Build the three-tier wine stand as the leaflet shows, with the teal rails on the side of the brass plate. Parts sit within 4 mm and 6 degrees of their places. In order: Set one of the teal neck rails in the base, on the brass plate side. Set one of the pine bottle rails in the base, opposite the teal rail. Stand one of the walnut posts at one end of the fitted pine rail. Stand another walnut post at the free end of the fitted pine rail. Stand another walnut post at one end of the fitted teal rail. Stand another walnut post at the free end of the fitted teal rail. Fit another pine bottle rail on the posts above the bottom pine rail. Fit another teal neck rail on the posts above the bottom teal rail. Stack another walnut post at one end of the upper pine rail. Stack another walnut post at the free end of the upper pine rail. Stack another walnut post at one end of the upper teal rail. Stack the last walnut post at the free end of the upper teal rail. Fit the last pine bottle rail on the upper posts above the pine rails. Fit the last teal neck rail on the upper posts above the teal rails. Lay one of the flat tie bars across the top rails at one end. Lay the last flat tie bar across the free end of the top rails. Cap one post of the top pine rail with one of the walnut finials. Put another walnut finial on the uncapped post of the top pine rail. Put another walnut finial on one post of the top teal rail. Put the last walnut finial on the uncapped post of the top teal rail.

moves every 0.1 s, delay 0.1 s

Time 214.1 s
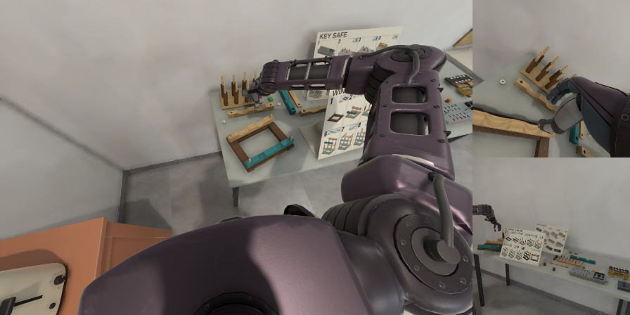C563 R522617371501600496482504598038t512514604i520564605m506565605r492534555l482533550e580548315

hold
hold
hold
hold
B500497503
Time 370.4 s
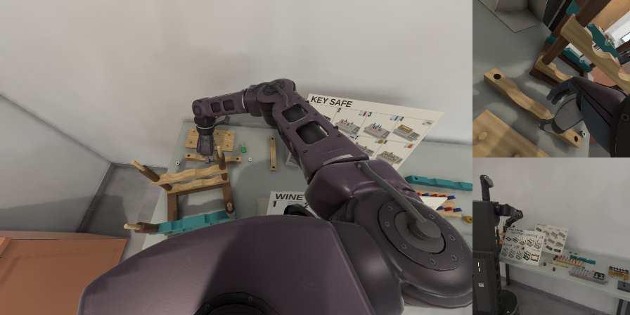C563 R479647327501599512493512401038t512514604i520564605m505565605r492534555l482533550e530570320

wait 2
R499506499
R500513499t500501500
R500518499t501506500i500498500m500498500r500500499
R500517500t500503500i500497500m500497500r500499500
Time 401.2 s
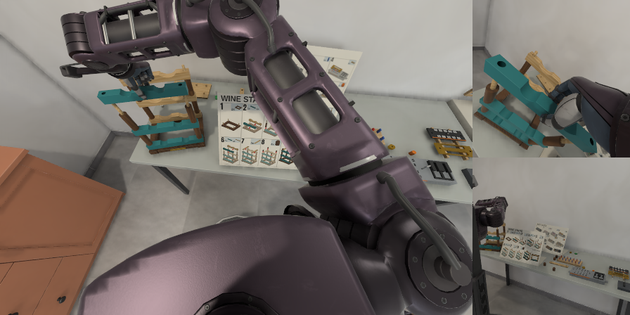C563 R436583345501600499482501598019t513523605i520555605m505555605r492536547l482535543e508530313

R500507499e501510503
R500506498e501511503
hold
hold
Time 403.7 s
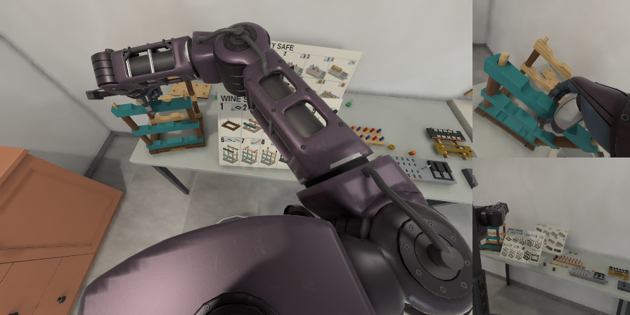C563 R436597345501600499481501598038t513514605i520564605m505564605r492534552l481534546e508543316

Rl501499503
Rr500500502
Rr500500501
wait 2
R500491499
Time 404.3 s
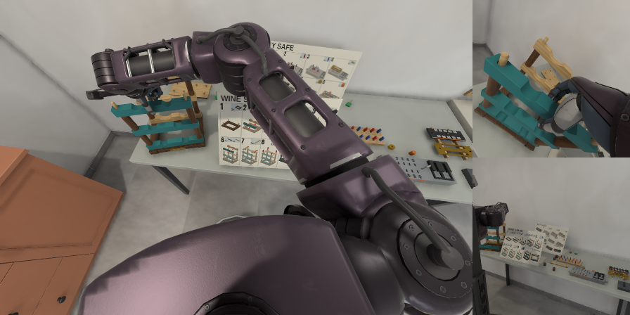C563 R436597345501600499481501598038t513514605i520564605m505564605r492534555l482532550e508543316

R501483499
R508474502
R518472505500499500500
R531474510500497500500e532477510
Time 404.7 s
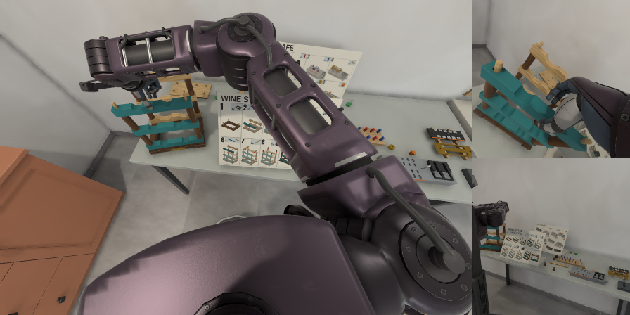C563 R438590346501600499481501598038t513514605i520564605m505564605r492534555l482532550e509540316

R541478513500497499500e540468508
R547483516500497499500e543462504
R549486516500498499500e543467502
R549491516500499498500e543479502
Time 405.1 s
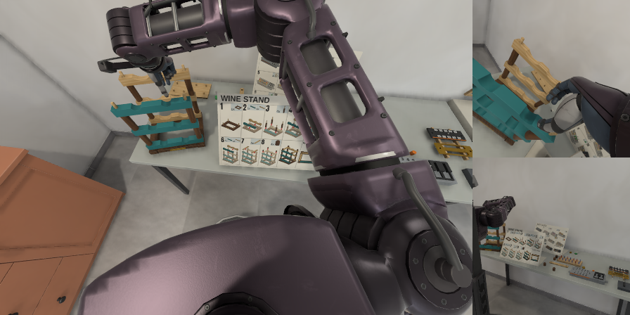C563 R453582351502600500477501597038t513514605i520564605m505564605r492534555l482532550e523529319

R549495516500501498500e542490503
R544500514500502497500
R539501513500502497500
R529503509
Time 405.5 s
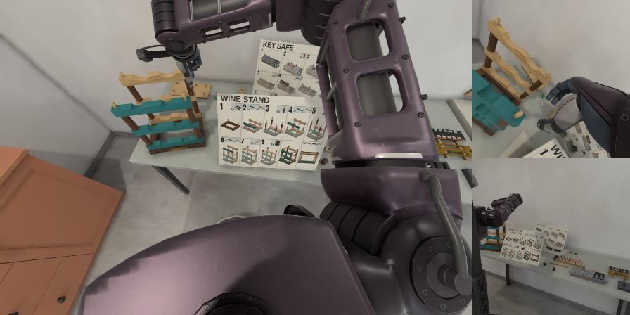C563 R471581357504600500478501598038t513514605i520564605m505564605r492534555l482532550e539523320

R521502506500501498500
R511501502
hold
hold
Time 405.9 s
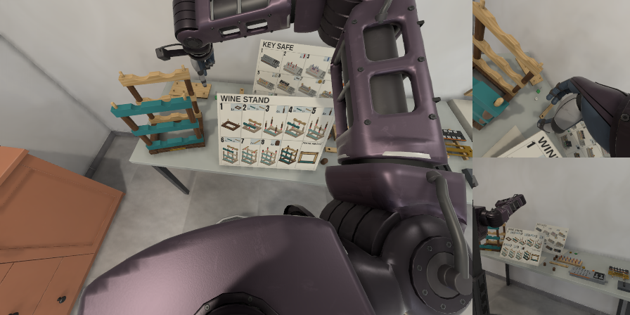C563 R479582360506600500479502598038t513514605i520564605m505564605r492534555l482532550e546524320

hold
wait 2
R498499498
hold
hold
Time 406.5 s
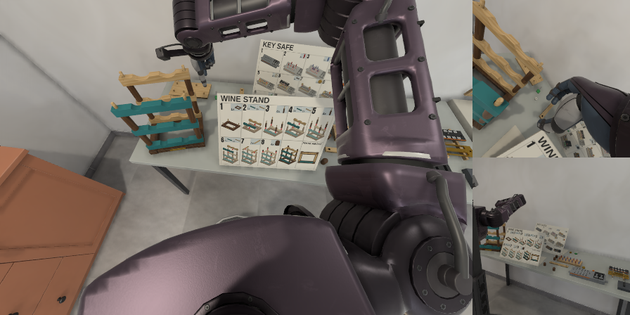C563 R479582360506600500479502598038t513514605i520564605m505564605r492534555l482532550e546524320

hold
B500499499
B499493493
B497483482
B494470469
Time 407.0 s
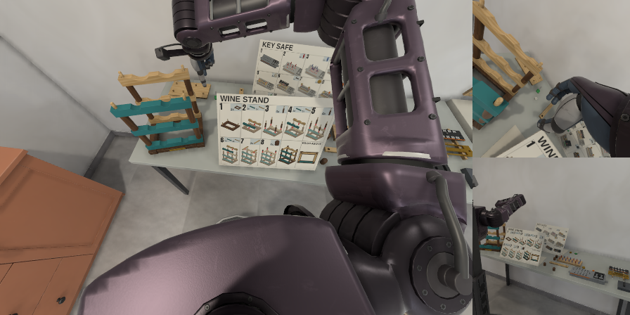C563 R479582360507600500479502598038t513514605i520564605m505564605r492534555l482532550e547524320

B491458457
B489449448
B488445442
B487443440
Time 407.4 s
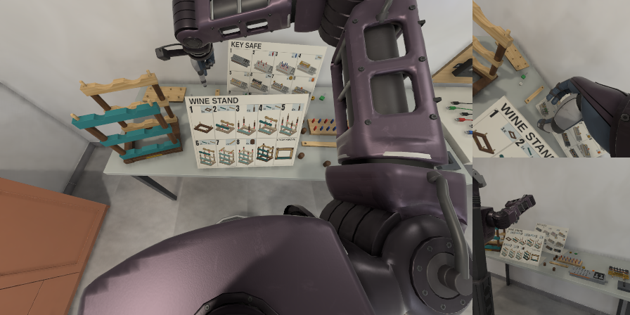C563 R479582360507600500479502598038t513514605i520564605m505564605r492534555l482532550e547524320

B487444441
B488449446
R498500498501500500500 B490456454
B493466465
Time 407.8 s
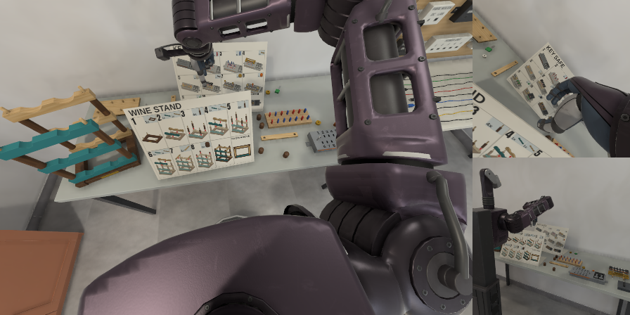C563 R478582360506600500479502598038t513514605i520564605m505564605r492534555l482532550e545524320

B496478477
B499491490
hold
hold
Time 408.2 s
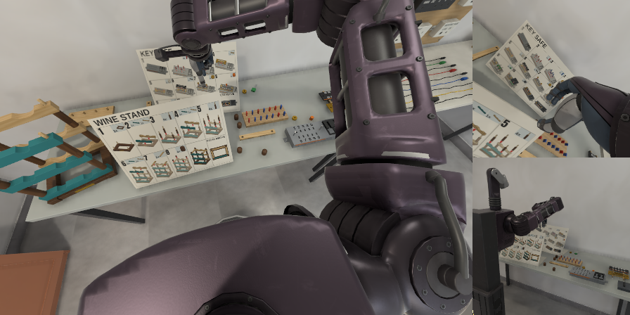C563 R477582360506600500479501598038t513514605i520564605m505564605r492534555l482532550e543524320

hold
hold
hold
hold
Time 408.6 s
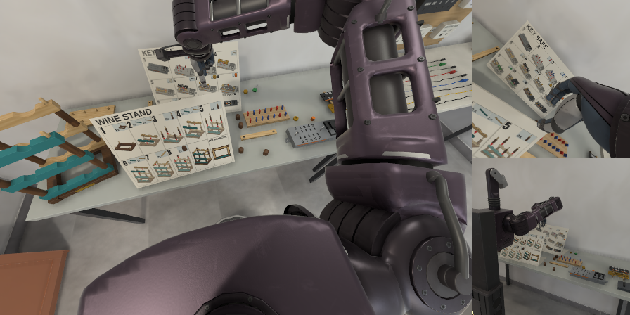C563 R479582360506600500479501598038t513514605i520564605m505564605r492534555l482532550e546524320

R498499499
hold
hold
hold
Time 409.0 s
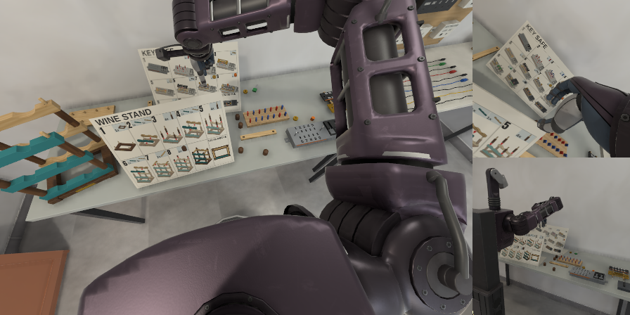C563 R479582360506600500479501598038t513514605i520564605m505564605r492534555l482532550e546524320

R508504499
R518510500
R531519502500501499500
R539525503
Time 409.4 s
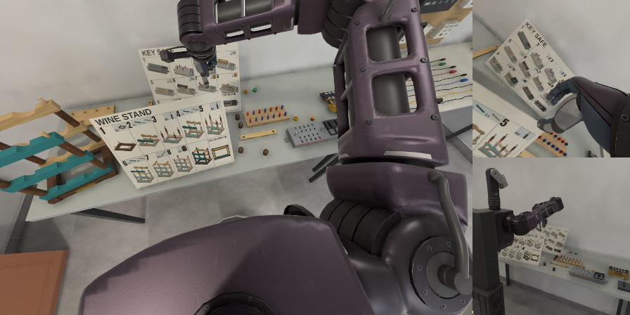C563 R482584360506600500479501598038t513514605i520564605m505564605r492534555l482532550e549525321

R543533502501501498500e533513498
R544538500501501498500
R541542498501501498500
R540545498500500498500
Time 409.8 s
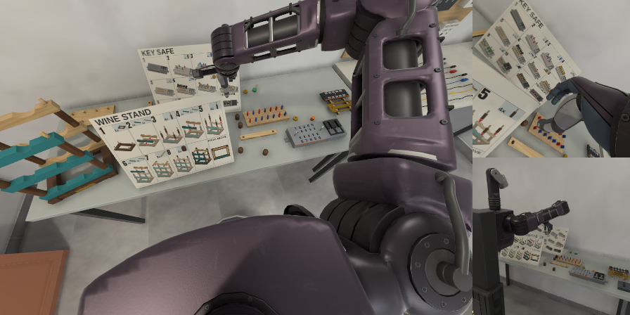C563 R497595362508600501481501598038t513514605i520564605m505564605r492534555l482532550e561530320

R539547498500499498500
R537548498501499498500e524526495
R535549497501499498500e522526494
R534550497e521532493
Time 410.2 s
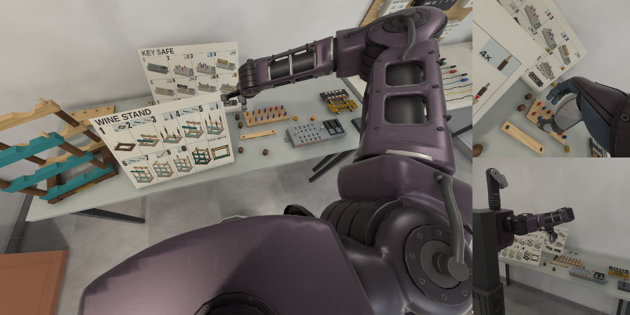C563 R512613361510599501480501598038t513514605i520564605m505564605r492534555l482532550e571540319

R533551497500499499500
R531552497500499499500
R526547498
R519541498501499500500
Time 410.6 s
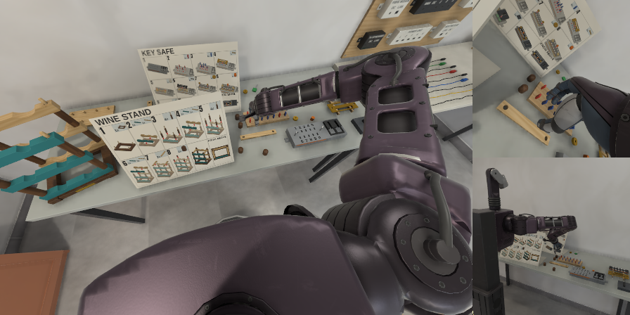C563 R525633361512599502479501598038t513514605i520564605m505564605r492534555l482532550e578552316

R512533498501499500500
R505524498
R501515499
R499508499
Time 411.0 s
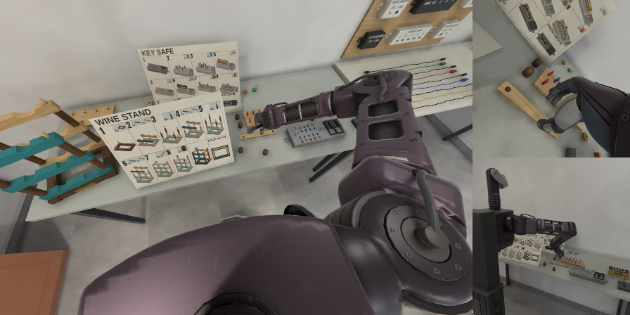C563 R531647360512599502477501597038t513514605i520564605m505564605r492534555l482532550e579561314

R499503499
hold
hold
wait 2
R499505500
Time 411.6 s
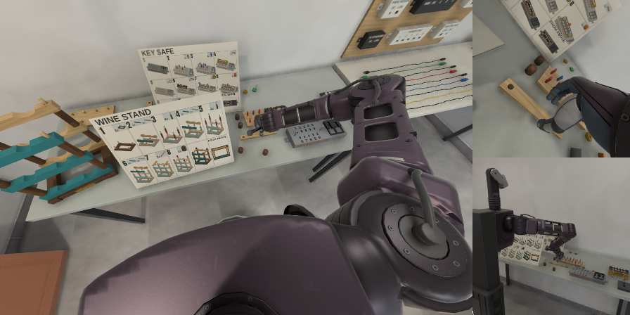C563 R531649360512599503478500597038t513514605i520564605m505564605r492534555l482532550e579562314

R499511501t500501500
R499516501t500506499i500497499m500497499
R499516500t500503500i500497500m500497500
R499514500t500505500m500498500
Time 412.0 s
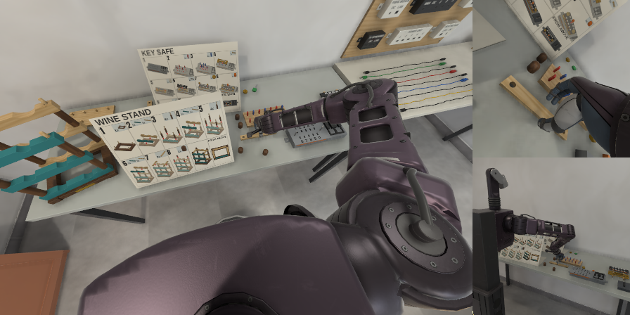C563 R531654361512599502478500597033t513517604i520563605m505563605r492534555l482532550e578565314

R500511499i500497500m500497500
R499508499t500504500i500495500m500495500
R499505499t499504500
Rt499504500i500496500m500496500
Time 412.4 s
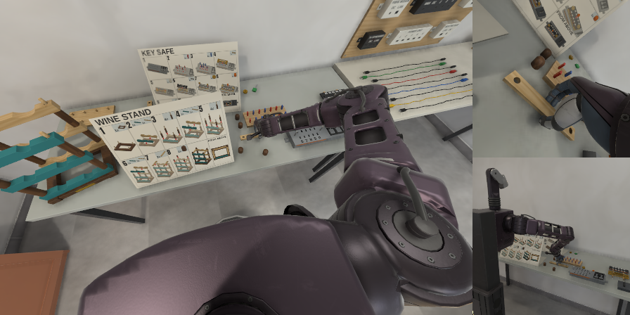C563 R531658361512599502478500597025t513521605i520558605m505558605r492534555l482532550e576568314

Rt500504500i500495500m500495500
Rt500499500m501500500
Rt500504499i500499500m500499500
Rt501511497i499497499m500497498r500500499l500501499
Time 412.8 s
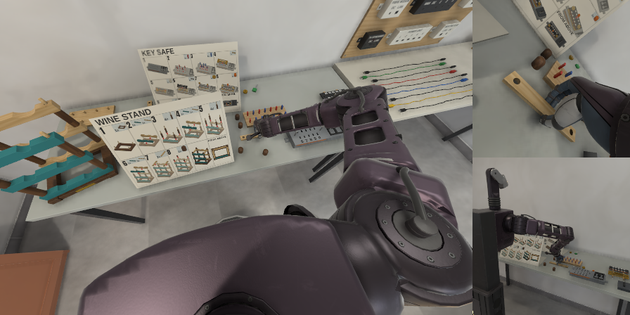C563 R531658361512599503478500597022t512521605i520555606m506556605r492534555l482532550e576569314

Rt501516495i499495498m499494497r500500497l500500498
Ri499494498m500493497
Rt501514496i499492498m500492498l501500498
Rr500500498l501501498
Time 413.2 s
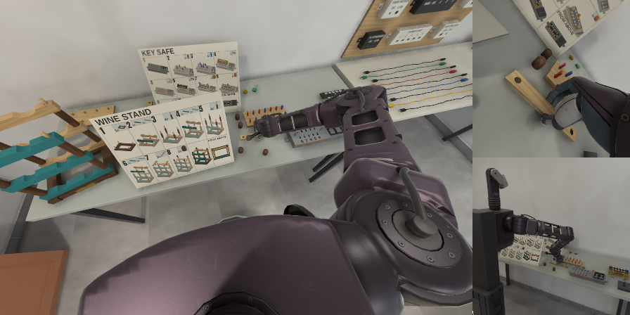C563 R531658361512599503478500597019t513524604i520556605m505556605r492534552l482532548e576569314

Rr500500498
Rr500500498l500500498
R500496499
R500488499r499500498l500500498e503491501
R497476498500497500500e507481501
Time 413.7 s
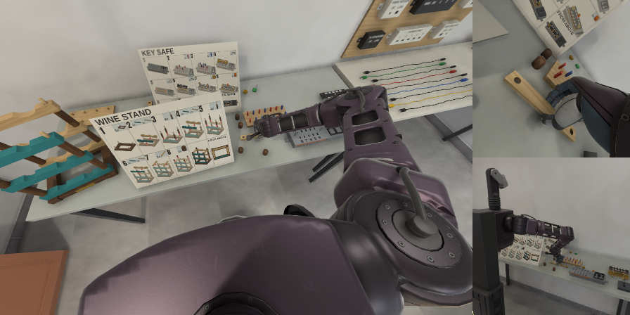C563 R531658361512599503478500597019t513524604i520556605m506556605r492534550l483533545e576569314

R493465496500493500500e510473501
R489457493499489500500i499493498r500501498l500501499e514473498
R485451491499485500500e517473495
R483447489499482500500
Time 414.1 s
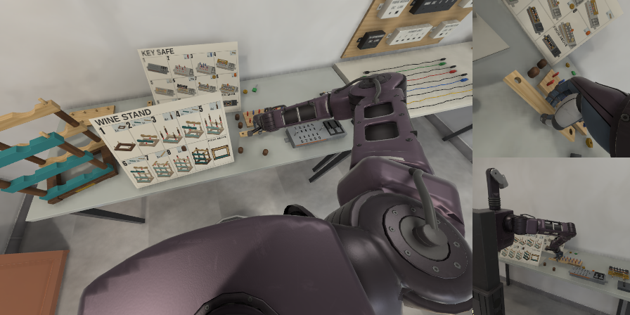C563 R529646360512599503470500595019t513524604i520556605m506556605r491534548l482534544e580560314

R481446488499480500500
R480447488499480500500
R478448488499480500500e509473494
R477449487499480500500e505473495
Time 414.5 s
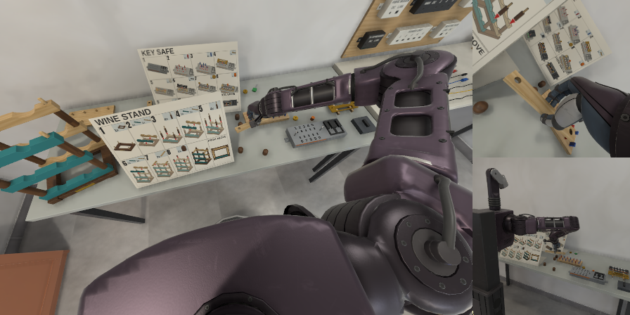C563 R522626356511599505448501585019t513524604i520556605m506556605r492535547l482534543e585548312

R476449486499480500500
R474450484499480500500
R473452483499481500500
R471453482500480501500
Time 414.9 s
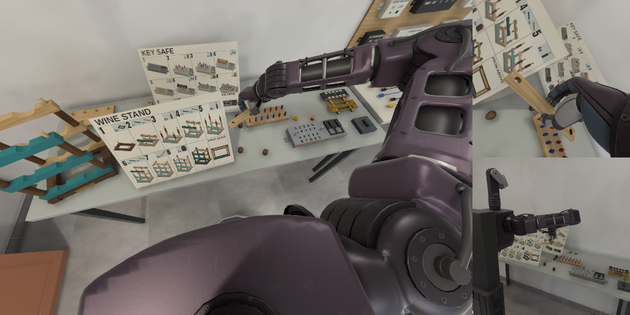C563 R514607351509599507427502569019t513524604i520556605m506556605r492535547l482534543e586538311

R470455481500481501500
R469455480501480501500e489473499
R469456479501481500500
R470459480501482500500
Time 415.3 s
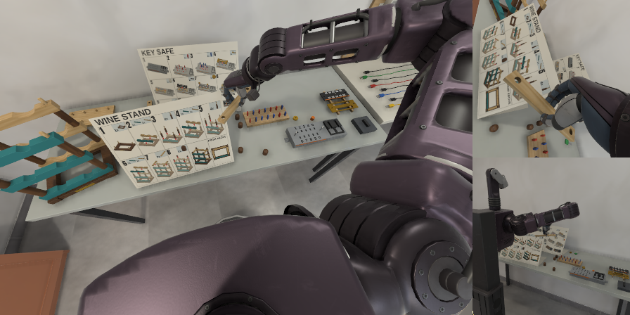C563 R503590344506599509412501548019t513524604i520556605m506556605r492535547l482534543e582528310

R472464481500483500500
R477471484500486501500
R482478488500489501500
R489486492500494500500
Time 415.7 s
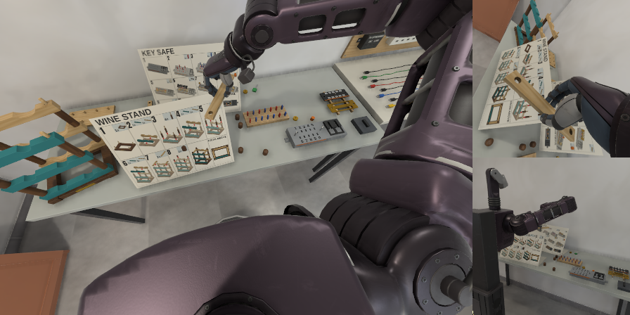C563 R493576337504599512404501527019t513524604i520556605m506556605r492535547l482534543e577521311

R494493496
R498498498500499500500
hold
hold
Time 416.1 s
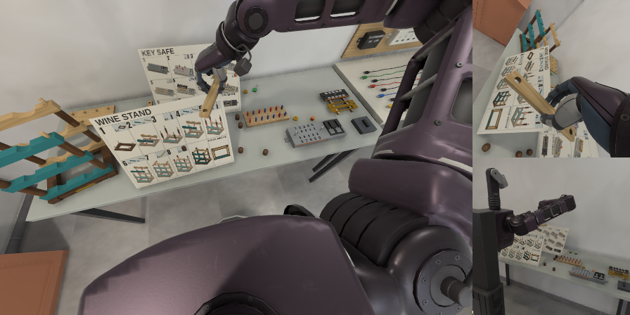C563 R490572335503599512402500521019t513524604i520556605m506556605r492535547l482534543e576520311

hold
B504502506
B511506518
B519512531
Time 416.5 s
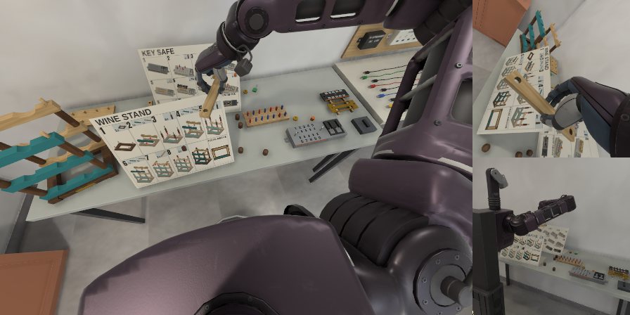C563 R490572335502599512402500521019t513524604i520556605m506556605r492535547l482534543e575520312

B526516543
B533521555
B539524563
B543528571
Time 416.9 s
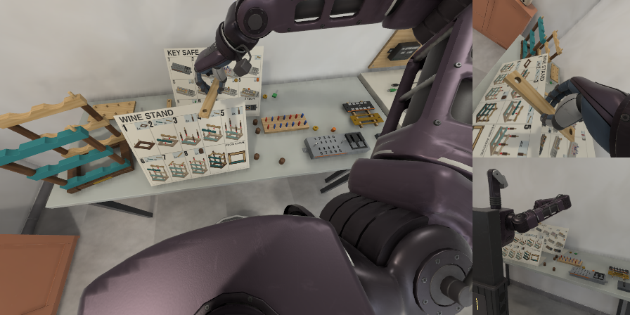C563 R490572335503599512402500521019t513524604i520556605m506556605r492535547l482534543e575520312

R498500500 B545529576
B547531579
B548531580
B547531579
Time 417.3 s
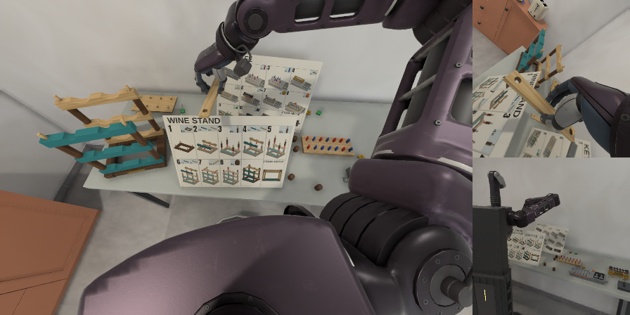C563 R490572335503599512402500521019t513524604i520556605m506556605r492535547l482534543e575520311

B545529575
B542527570
B536523561
B530519551
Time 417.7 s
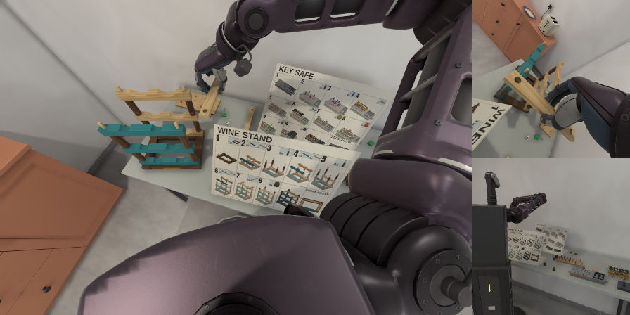C563 R490572335503599512402500521019t513524604i520556605m506556605r492535547l482534543e576520310

B524515539
B517510527
B509505514
hold
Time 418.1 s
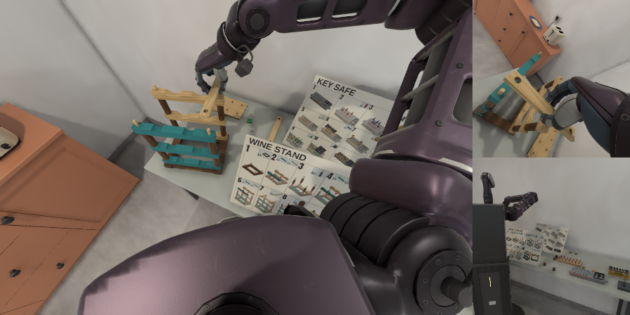C563 R490572335503599512402500521019t513524604i520556605m506556605r492535547l482534543e577520310

hold
hold
hold
hold
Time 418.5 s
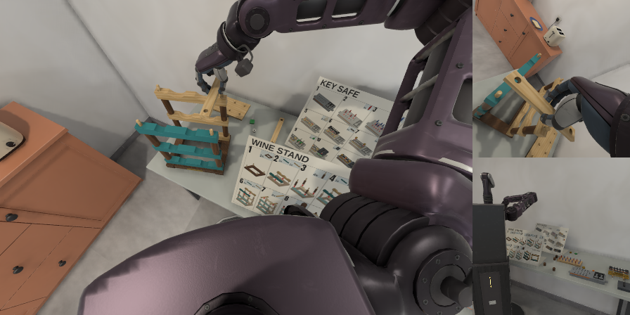C563 R490572335503599512402500521019t513524604i520556605m506556605r492535547l482534543e576520311

hold
hold
R500500498
R500506495500497500500
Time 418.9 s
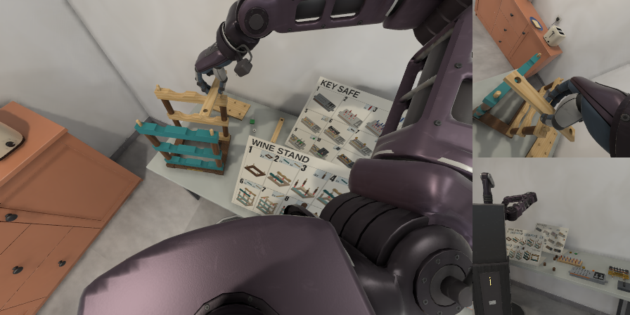C563 R490572335503599512402500521019t513524604i520556605m506556605r492535547l482534543e576520311

R500513493500494500500
R500518494501494500500t501513497m499492497r500501499l500501500
R500518497501496500500
R500513498
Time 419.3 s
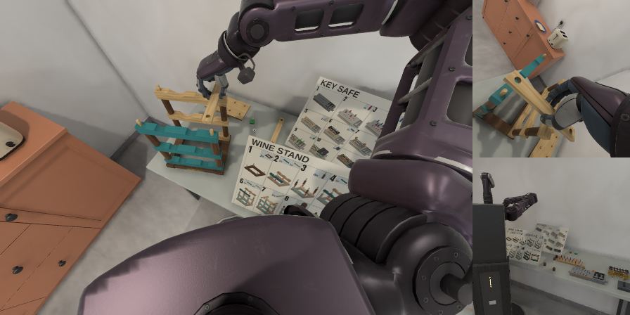C563 R490576334502599512401500516019t513524604i520555605m505556605r492535547l482534543e576522312

R499508498
hold
hold
hold
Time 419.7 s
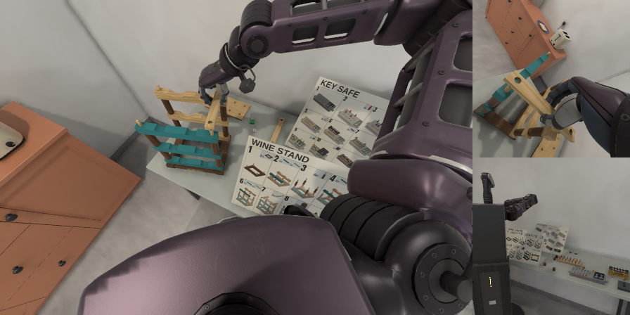C563 R490580333502599513401500514019t512523605i520555605m505555605r492536547l482535543e577524313

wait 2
R499504499
R498508499
R498511499501499499500
R497511499
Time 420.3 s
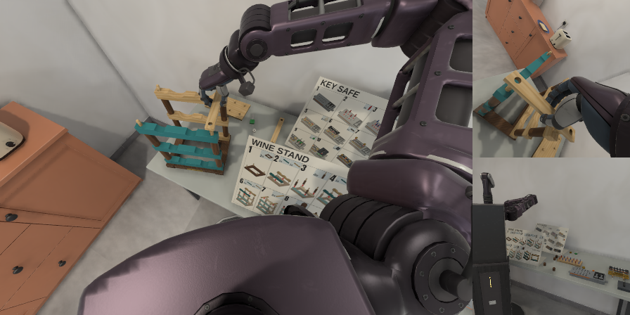C563 R490582333502599513401500514019t512523605i520555605m505555605r492536547l482535543e576525313

R498511499
R499510499
R500507499
R499505499
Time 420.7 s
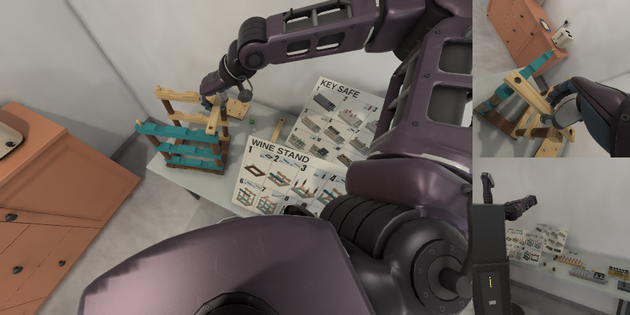C563 R490586334502599514401501513019t512523605i520555605m505555605r492536547l482535543e575527314

R499503498e499498500
hold
hold
hold
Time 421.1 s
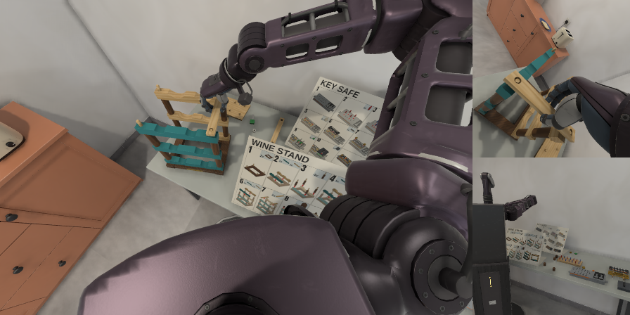C563 R490588333502599514401501513019t512523605i520555605m505555605r492536547l482535543e575527314

Rt500514496
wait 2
R499505499
R499509499
R499509499
R499505499t500511497i499495498m500495497
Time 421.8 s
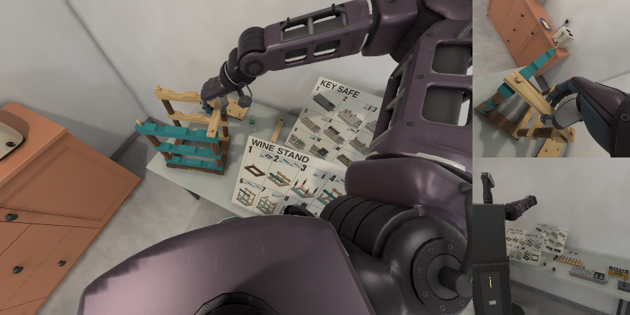C563 R490590333502599513401501513019t512523605i520555605m505555605r492536547l482535543e575528315

R499502499t500504499i500498499m500498499
R499501499t500499500i500501500m500501500
Rt500497500i500503500m500503500
Rt500495500i500505500m500505500
Rt500491499i500509500m500508500r500499503l501498502
